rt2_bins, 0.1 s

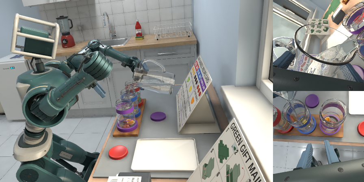R 295 -69 202, 47 -6 -88, -12 -99 0, 31. L 519 -56 229, 1 -99 -16, -28 15 -95, 101. Base. Camera 265 -1125 637, 17 90 -39, 96 -24 -12

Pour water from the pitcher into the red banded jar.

0 128 128 128 128 128 128 184 128 128 128 129 127 128 42 128 128 128
